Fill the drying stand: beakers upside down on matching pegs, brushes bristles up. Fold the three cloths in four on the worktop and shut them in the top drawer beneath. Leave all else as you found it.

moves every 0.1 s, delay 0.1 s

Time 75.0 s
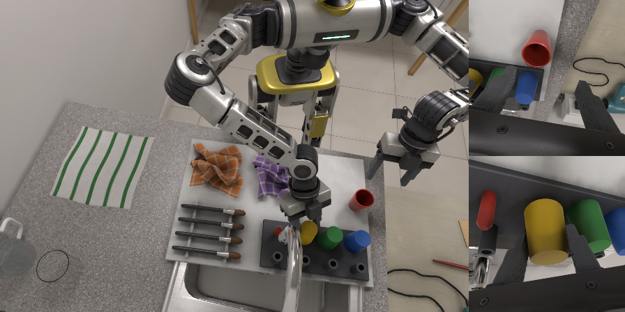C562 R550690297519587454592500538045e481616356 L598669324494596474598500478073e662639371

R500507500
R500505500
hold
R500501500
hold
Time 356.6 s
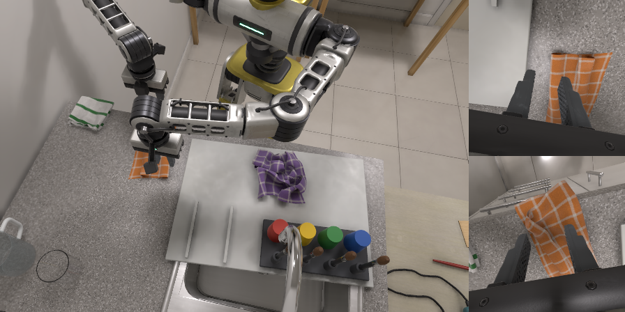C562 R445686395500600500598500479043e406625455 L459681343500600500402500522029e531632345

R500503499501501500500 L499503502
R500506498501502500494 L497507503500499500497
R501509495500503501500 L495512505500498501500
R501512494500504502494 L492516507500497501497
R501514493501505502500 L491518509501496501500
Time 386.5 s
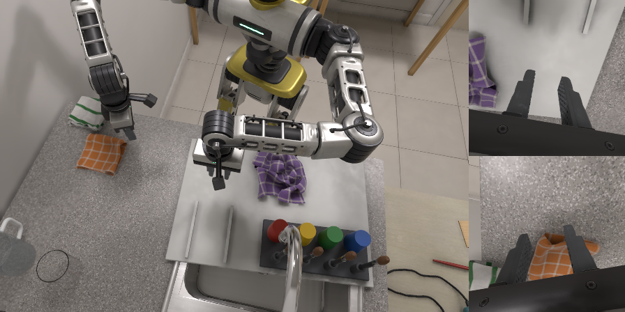C562 R436687372500600500530500405041e414615439 L497680332500600500402500522030e569634333

R545496499501483500497 L522503492500500500503
R547497497500483500500e512492481 L522502492
R548498496500483499500e514492479 L522502491e522499500
R548498496500484499500 L522502491e521499501
R548498496500484499500 L522502491e522499502
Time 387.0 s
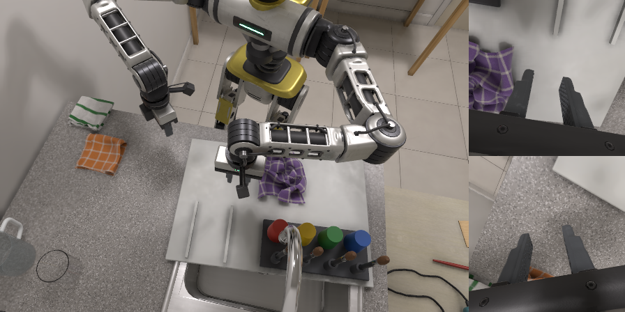C562 R461685372500600500558500419038e421612428 L510682328500600500402500522033e581634333

R548498496500483500500 L520502492e519501502
R548498495500483500497 L517501494
R548498495500483500500 L512501495
R547498496500483499500 L507501497
R548498496500483499500
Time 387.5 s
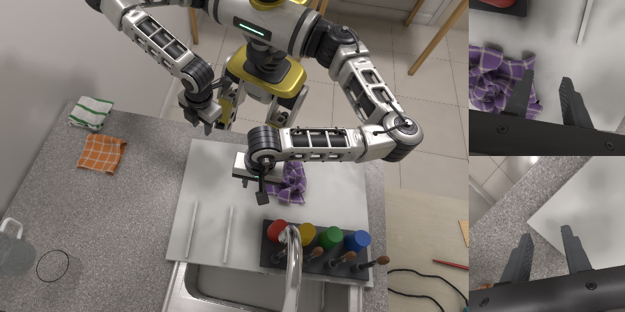C562 R488684371500600500581500442035e434610415 L518683325500600500402500522033e589635334

R548498495500484500500e530499475 L501500500
R548498495500484500500e533499476
R547498495500483499497e532501479
R543499496500485499500
R537498497500487500500
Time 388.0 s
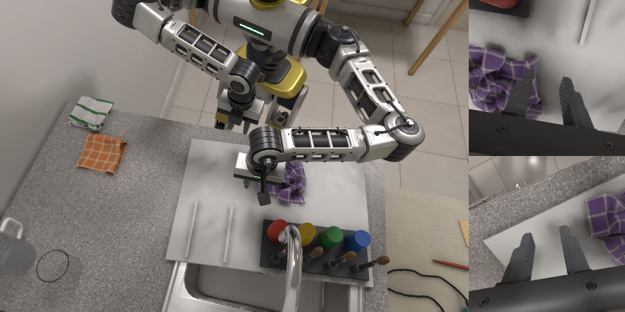C562 R513683370500600501595500469032e452611403 L518683325500600500402500522033e589635334

R526499498500491500500
R516499499500495499500
R507500499499497499500
R502500499499499500500
R500500500
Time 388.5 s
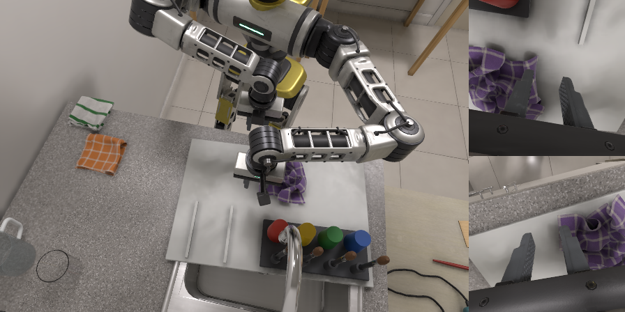C562 R521682370500600500598500479032e458612400 L518683325500600500402500522033e589635334

hold
hold
R500502499 L500502501
R501505497 L501505501500499500500
R503509494 L502510502500497500500
R504513492500500500497 L503513504500497500500
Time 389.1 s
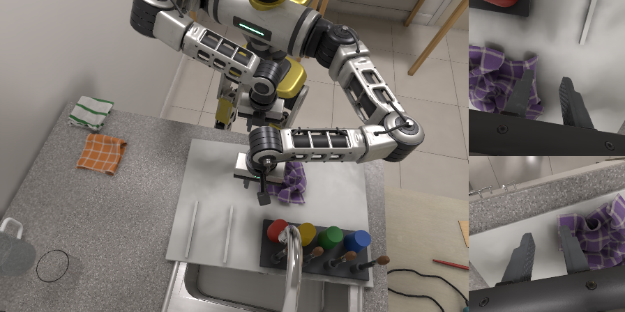C562 R522684368500600500598500478032e459613400 L518685326500600500402500520033e590636335

R504515492 L503514505500497500500
R504515492 L503515505500497500503
R504515492 L503515505501496500500
R504514491 L503515504500496500500
R504514492 L503514504500497500500
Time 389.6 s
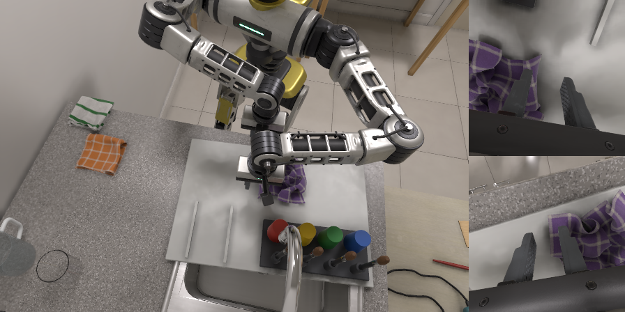C562 R524692364500600500598500478029e463619397 L520693329500600500401500514036e592639335

R503514494 L503513503500498500500
R502512497 L501512502
R501511499 L501511501
R500510499 L501510500
R500509500 L501510500
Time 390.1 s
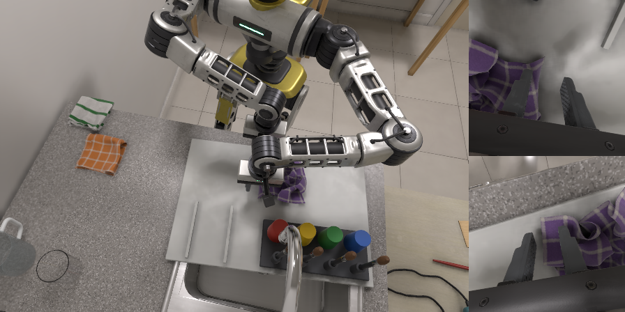C562 R525699362500600500598500478029e465623395 L521699330500600500401500512036e593642335

R500510500 L500510500
R500510500 L500510500
R500508500 L500509499
R500507500 L500507500
R500506500 L500506500
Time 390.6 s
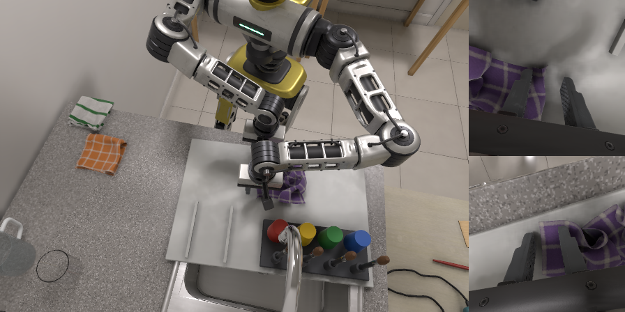C562 R525704362500600500598500478029e465625394 L521704330500600500401500512036e593644335

R500505500 L500505500
R500503500 L500503500
R500502500 L500503500
hold
hold
R500502500501500500495 L500503500500500500494
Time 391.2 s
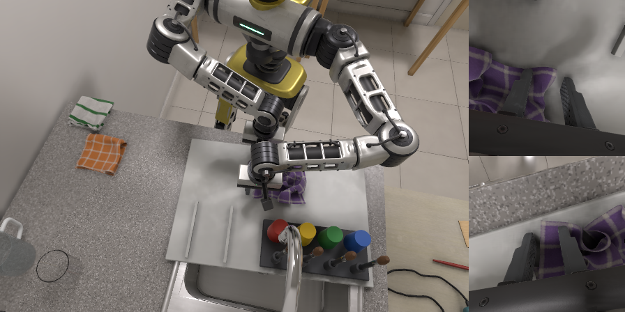C562 R525705362500600500598500478029e465626394 L521705330500600500401500512036e592645335

hold
hold
hold
R499502500500500501495 L500503500501500500494
hold
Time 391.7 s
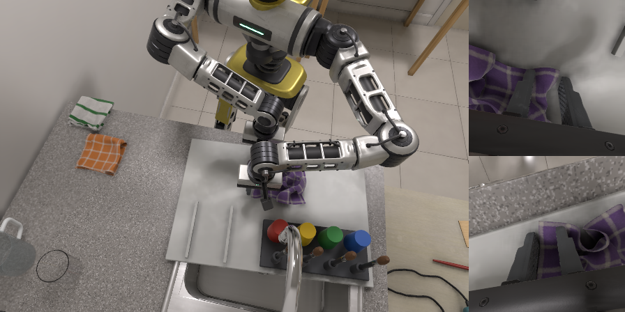C562 R526705362500600500598500478019e466626394 L521705330501600500401501512024e592645335

hold
hold
R499502500500500500495 L500503500500500501493
hold
hold
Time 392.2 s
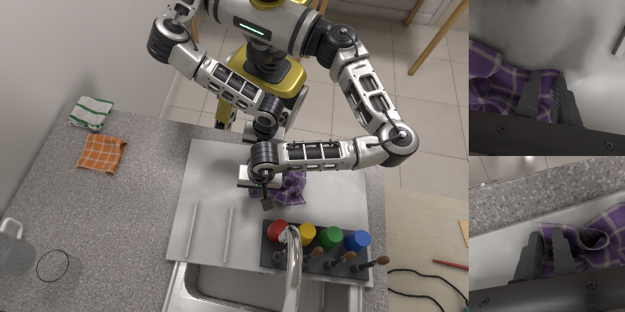C562 R525705362500600500598500478014e465626394 L521705330500600500401500512017e592645335

hold
R500502500501500501495 L500503500500500500494
hold
R500502500500500500500
hold
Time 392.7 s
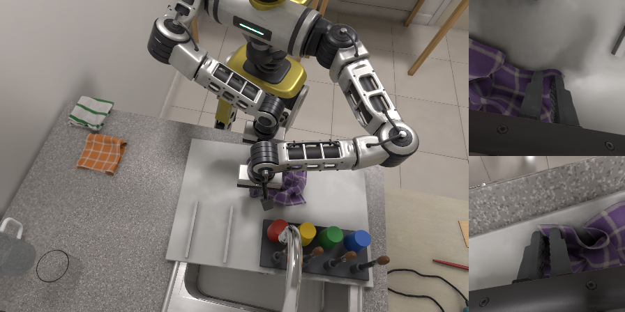C562 R526705362500600500598500478009e466626394 L521705330500600499401500512012e592645335

R499503500500500500497 L500503500501500500496
hold
R500502500500500500505
hold
R500502500500500500495 L500503500500500500495
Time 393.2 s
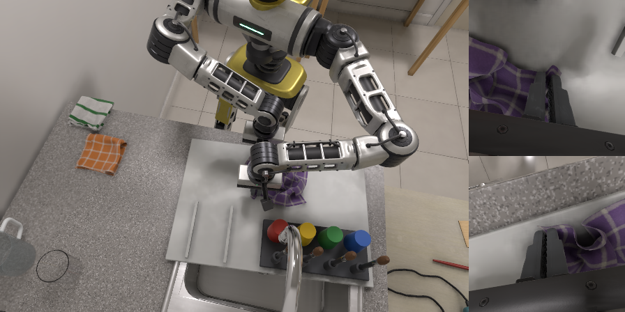C562 R526705362500600500598500478004e466626394 L521705330500600500401500512006e592645335

hold
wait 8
R499500500 L500501500
R498497501 L499498500
R498492501e499492502 L498493500
R497487502 L496487501500501501500
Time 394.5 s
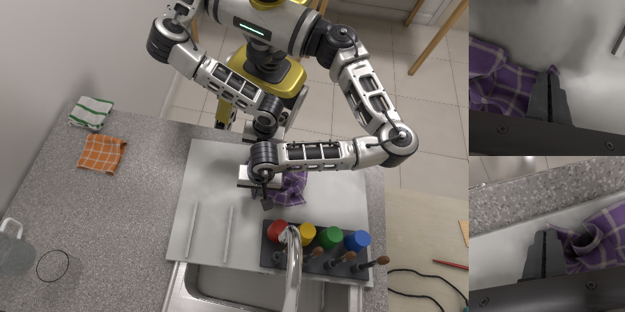C562 R525704362500600500598500478002e465624395 L520704330500600500401500512002e592644335

R497484503 L495483501500502500500
R496482504 L495481501500502500500e495489498
R495480505 L493479501500502500500
R494478506 L492478502
R492476509 L489477502500502500500
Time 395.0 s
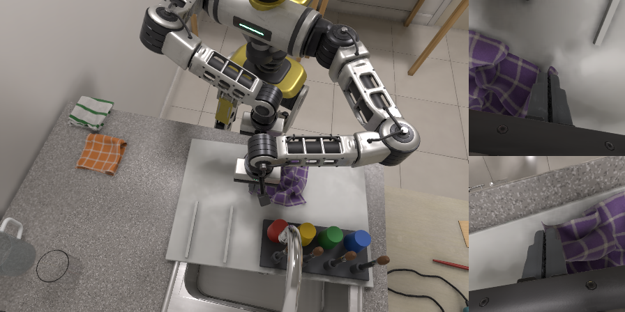C562 R523694364500600500598500478002e461618397 L517694330500600500401500515002e589639334

R490475511 L486475502500502500500
R488474512 L484474503500502500500
R488473513 L484473503500502500500
R488473513 L484473504500502500500
R488473513 L483473504500502500500
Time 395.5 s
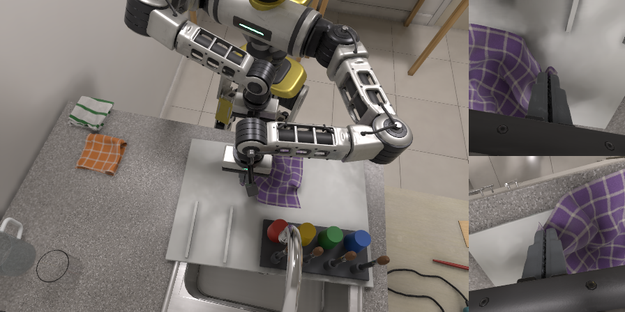C562 R517680370500600500598500478002e453610403 L510680331500600500402500518002e580634333

R487473514e488484515 L483473503500502500500e481484502
R487473514e488484516 L483473503
R485474513e487487516 L482474503500501501500
R484476512501500500500 L480475504500501501500
R481477512 L478477504500501501500
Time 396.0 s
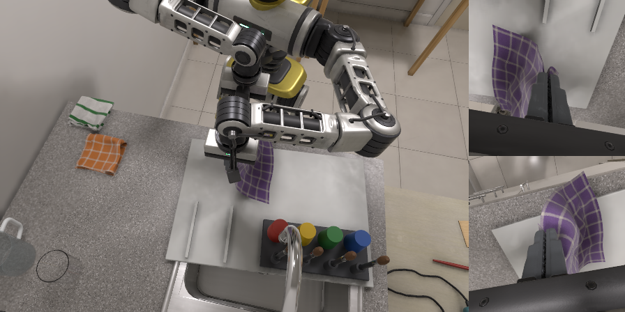C562 R509665377500600500598500478002e445602412 L500666332499600500402499521002e569626334

R479478512 L476478505500501502500
R478478512 L475479505
R477478512 L475479505500500502500
R477479512 L474479505501500503500
R478480511 L475478505
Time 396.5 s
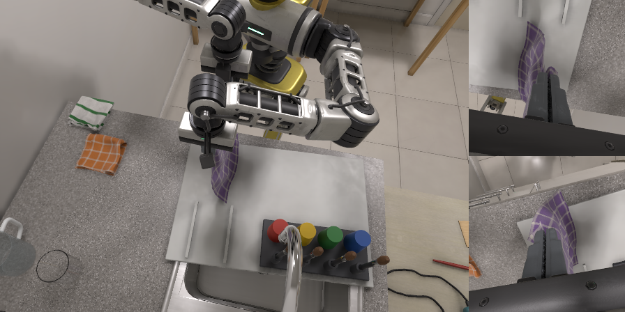C562 R497653383500600500598500478002e434600422 L487654335497600501403496522002e556620337

R480481511e489495520 L477480504500500502500
R483484510e491495518 L480484503
R488489508 L486488501
R493493505 L491493499499499502500
R497497503 L496497497
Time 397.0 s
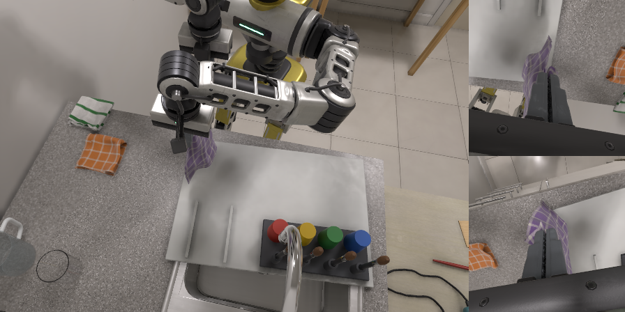C562 R487644387500600499598500478002e429598429 L476645337494600502403494522002e546616342

hold
hold
hold
hold
hold
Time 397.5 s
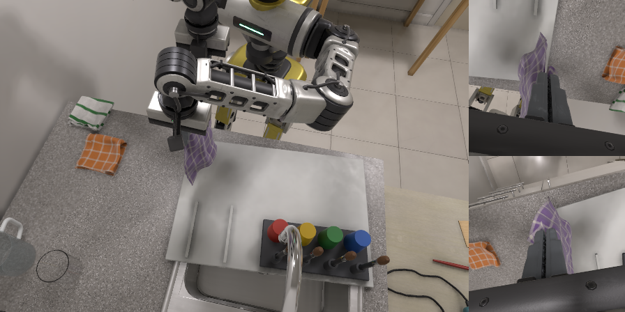C562 R486644387500600499598500478002e429598430 L475644337493600502403493522002e546616342

hold
hold
hold
hold
hold
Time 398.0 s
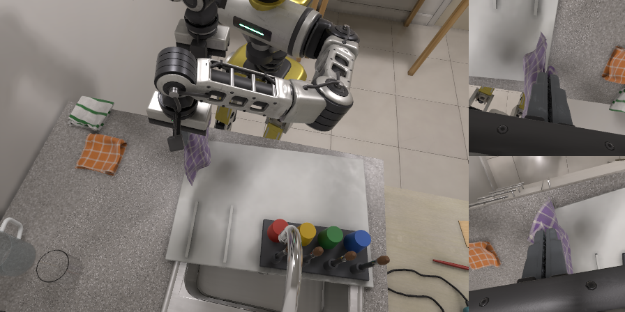C562 R486644387500600499598500478002e429598430 L475644337493600502403493522002e546616342

hold
hold
hold
hold
hold
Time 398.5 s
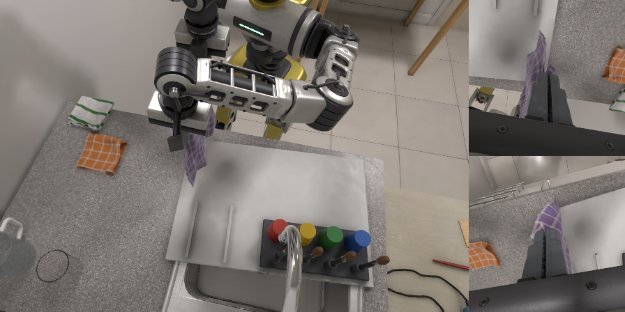C562 R486644387500600499598500478002e429598430 L475644337493600502403493522002e546616342

hold
hold
hold
hold
hold
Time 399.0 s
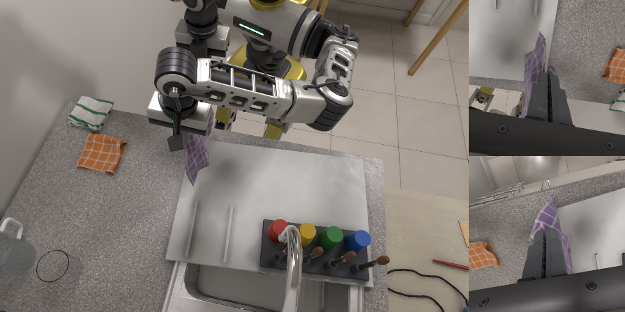C562 R486644387500600499598500478002e429598430 L475644337493600502403493522002e546616342

hold
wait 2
R500501502 L499500497
R497501503 L497500498
R493502503 L494500500500500501500
R490502503 L491501501
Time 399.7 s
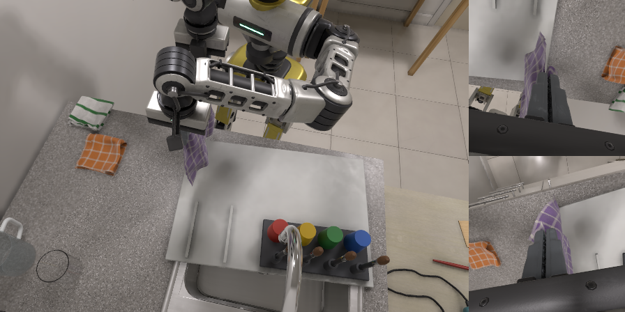C562 R485644387500600499598500478002e428599431 L474644338493600502403493522002e545616342

R488502504 L488502502500500502500e493498504
R486502504 L485502503500499503500e493497505
R484503504 L484502504500499503500
R484504505 L484503504500500504500
R484504505 L484504503500500504500
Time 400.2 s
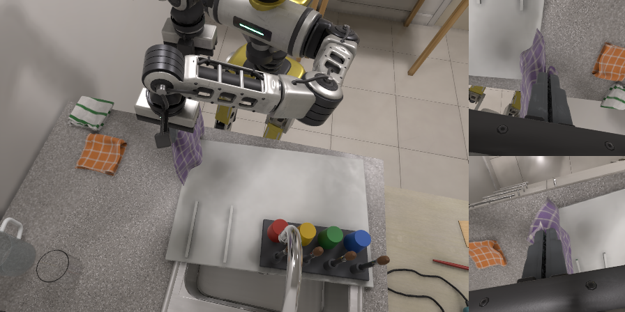C562 R478644388500600500598500478002e423602435 L467645340489599503403489522002e540615345

R484504505 L484504503501500504500
R486505504 L486505502
R490506503 L489506501500500502500
R494507502 L493507500500499502500
R497508501 L497508499
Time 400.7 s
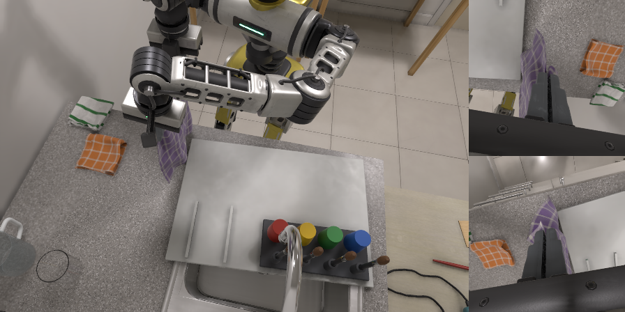C562 R470647390500600500598500478002e419605439 L459647342484599504404483522002e536617346

R499508500 L499508499
R499509500e499500501 L499508499
R498510501 L498509499500500501500
R496510502 L496511499
R494512502501500501500 L493513500500500501500
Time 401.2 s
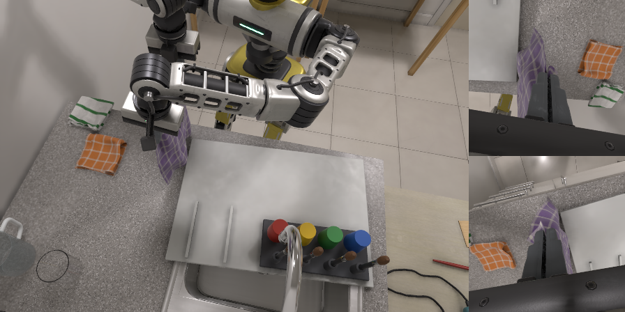C562 R469651390500600500598500478002e417606440 L458651342483598504404482521002e536620345

R491513503501500502500 L491513501500500502500
R489514503501500502500 L489514501500500502500
R488515504 L488514502500500502500
R487515504501500502500 L487515502500500502500
R487515504501500502500 L487515502500499503500
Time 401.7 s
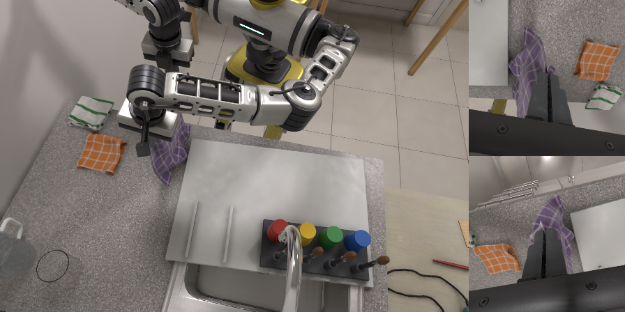C562 R463658392497600501598503478002e414610443 L452658343480598505405479522002e532624346

R487515504501500502500 L487515502500499503500
R487515504501500502500 L487514502500500503500
R487514504501500502500 L487515502500500502500
R487515504501500502500 L487515502501500502500
R487515504501500502500 L487514502501500503500
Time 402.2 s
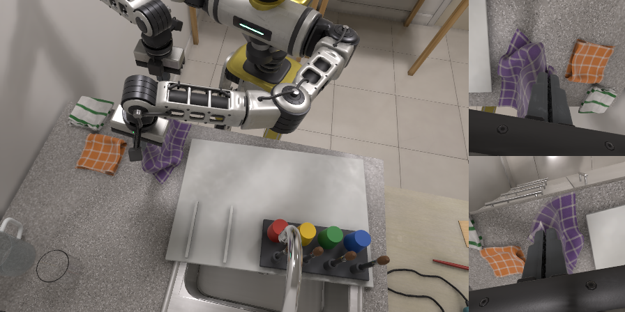C562 R456665393494600501597507478002e411615446 L445665345476597506405475521002e528628348

R487515504501500502500 L487514502500500503500
R487515504501500502500e497505507 L487514502500500503500
R487515504501500502500e497504508 L487515502
R487514504501500502500 L487514502500499502500
R487515504501500502500 L487514502500499503500e493503505
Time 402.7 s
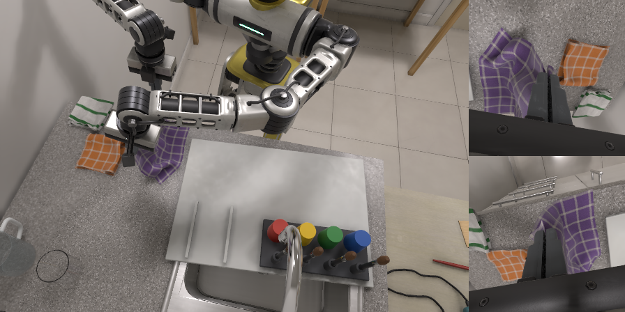C562 R449672395490599502597510478002e409618450 L438673346472596507407471521002e524633351

R487515504501500502500 L487514502500500503500e492504506
R487515504501500502500 L487514502500500503500
R487515505501500502500 L487514503
R487515504501500502500 L487514503501500502500
R487515504501500502500 L487514502501500503500
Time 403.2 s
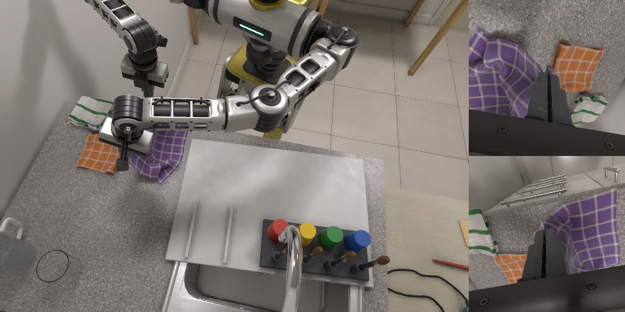C562 R441680396487599503597514479002e407623454 L431680348468594507408467521002e519636355

R487515504501500502500 L487514502500500503500
R489514504501500502500 L488512502500500502500
R490512504 L489510502500500502500
R493509503501500501500 L492507501
R496506502 L496505500
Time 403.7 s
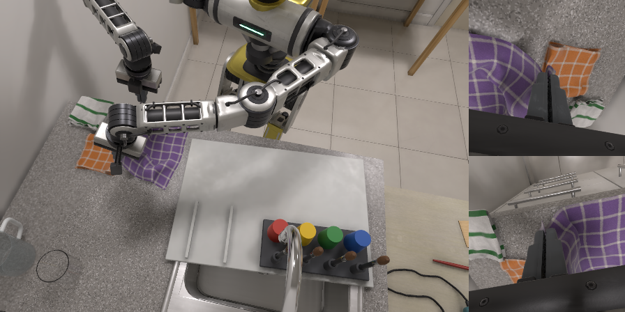C562 R435686398484599503596517478002e406626457 L424687349464593508409463521002e514640360

R498503501 L498502499500499501500
hold
hold
hold
R502499500 L503498498
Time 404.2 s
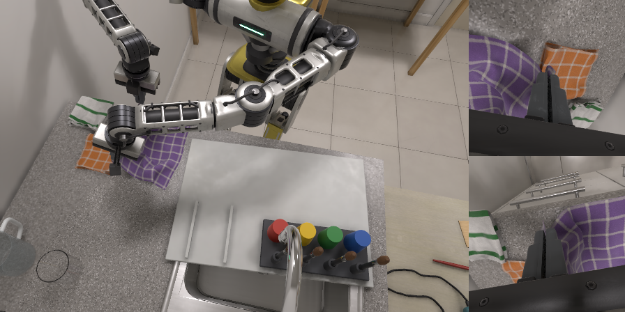C562 R434687398483599503596517479002e406626457 L423688350463593508410462520002e514640360

R505496499 L506495497500500499500
R510492498500500499500 L510490496499500498500
R514488498500500498500 L513486496499500497500
R516484497500500497500 L516483495499500497500
R518482496500500497500e504487491 L518481494499500497500
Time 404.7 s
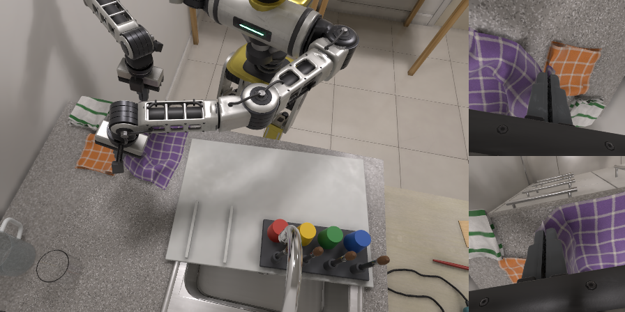C562 R440682397486599503597514479002e406624455 L429682349467594507408466521002e518637356

R520481495500500497500 L520480494499500496500
R520481495500500497500 L520479494499500496500
R519482496500500497500 L520480494499500496500
R519482496500501497500 L519480495499500496500
R520481496500500497500 L519480495499500496500
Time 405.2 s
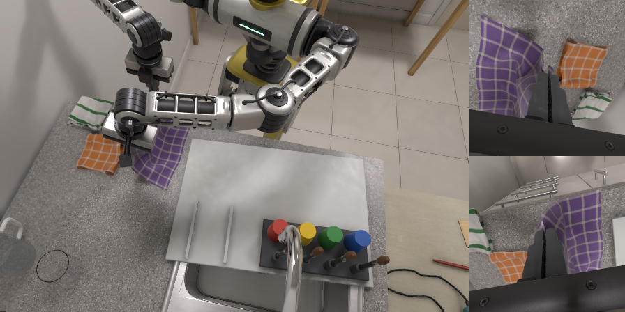C562 R450671395491600502597509478002e409618450 L439672347473596506406473521002e524631350

R520481495500500497500 L520479494499500497500e511483492
R520481495500500497500 L520479494499500497500e511483493
R519481495499500496500 L520480494499499496500e512488494
R519482496499500496500 L519481495499499496500e509489495
R517483496500500497500 L518482495499500496500
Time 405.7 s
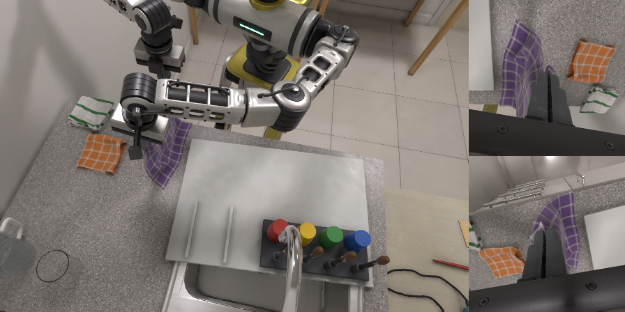C562 R460661393497600500598503478002e412612446 L449661345479598505405479521002e530624347

R513487497500500498500 L513486496499500497500
R508493499500500498500 L507491498
R500499501 L500498500
R495504502 L495502501
R492507502 L492506502
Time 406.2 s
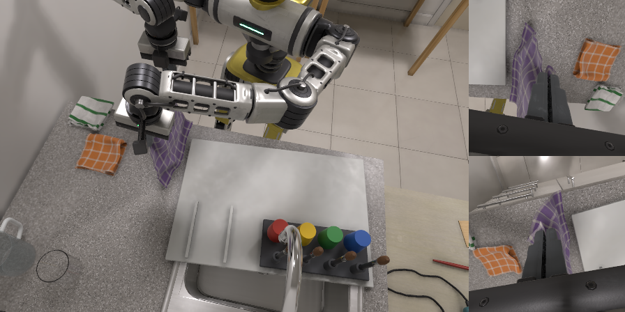C562 R462658393500600500598500478002e413611445 L451658345482598505404481521002e531622347

R490508503 L490507502500500501500
R489509503 L489508502500500502500
R490510503 L489509502500500502500
R489511503501500501500 L489510502500500502500
R489512504501500502500 L489511503500500502500
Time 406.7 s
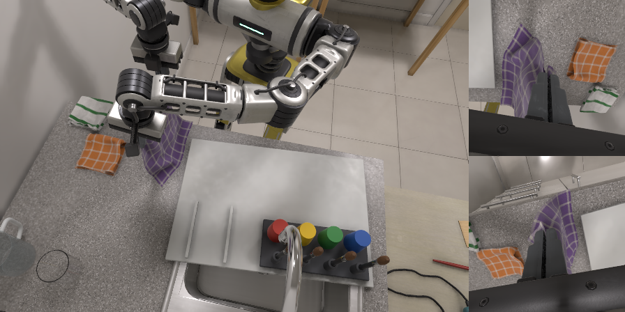C562 R456662394499600500598501479002e410615449 L446663346479598505405478521002e527625349

R489513504501500502500 L489512503500500503500
R488514504501500502500e498504506 L488513502501500503500
R488515503501500503500 L488513502501500503500
R488514503501500503500 L488513503500500503500
R489514504502500502500 L489513503500500503500
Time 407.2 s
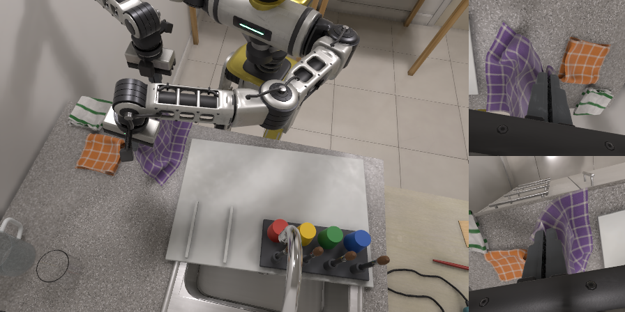C562 R450669395495600501598505479002e409618452 L439669347474596506406473521002e524630351

R489514504501500502500 L489513503501500503500
R488515504501500503500 L488514502501500503500
R488515504501500503500 L488513502500500503500
R488514504501500503500 L488513503500500503500
R488514504501500502500 L488513503500500503500
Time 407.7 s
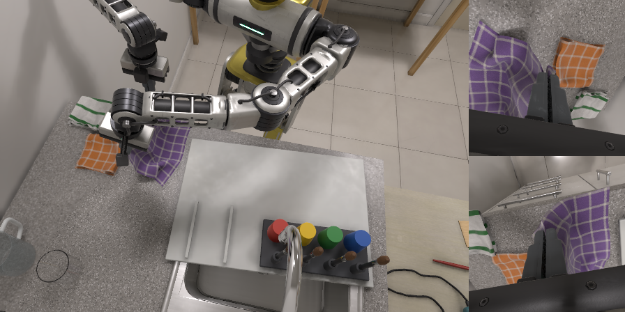C562 R443676397490599502597510479002e407622455 L433677349469595507408468521002e521634353

R488515503502500502500 L488513502501500503500
R488515503502500503500 L488513502501499503500
R488514504501500503500 L488513503500499503500
R489514504501500503500 L488513503500500503500
R490513504 L489512502
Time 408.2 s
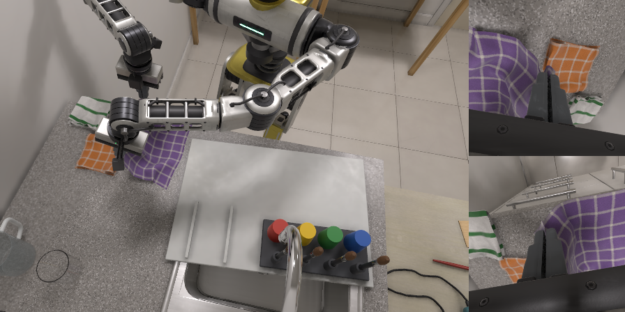C562 R437683399485599503597515479002e406625457 L426684350464593508409463520002e517639357

R491512503501500502500 L491510501501500502500
R493509502 L493507502
R496505501 L496504500500500502500
R498503501501501501500
L500500499
